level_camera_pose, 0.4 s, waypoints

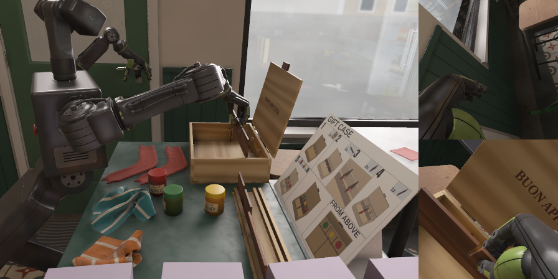R 125 402 1149, 8 100 -2, 95 -7 29, 0, tips 16 40 124, 22 55 126, 5 53 126, -12 50 121, -27 49 109. L -331 319 1497, 0 100 0, -90 0 -45, 96, tips 15 12 123, 21 -106 124, 4 -106 125, -13 -107 122, -28 -104 102. Base. Camera 1347, 1 38 92, 100 -4 0
R531600537508600498595493529000t500500500i500500500m500500500r500500500l500500500 L417580624500600500410500455096t500500500i500500500m500500500r500500500l500500500 B500500500

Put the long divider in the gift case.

R531603537t494535480i497475487m499489494r501494497
